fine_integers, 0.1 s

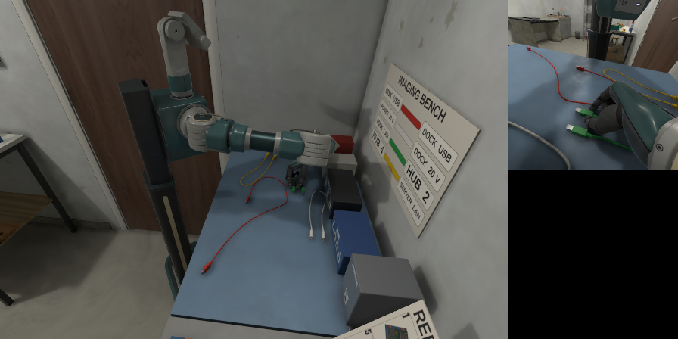R 390 -236 836, -42 -35 -84, -78 62 13, 2, tips 17 33 124, 16 57 126, 6 44 74, -10 40 66, -21 39 59. Base. Camera -135 -869 1509, 38 71 -59, 88 -48 -1
39039,-23584,83605,11665,-22975,1685,177,1669,3335,12443,1591,5673,12569,633,4351,7373,-972,4017,6573,-2118,3925,5927,0,0,0

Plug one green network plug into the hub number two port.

39005,-23549,83533,11668,-22964,1652,0,1666,4838,11857,1880,4035,11895,632,4342,7122,-973,4016,6322,-2108,3923,5679,6,3,1
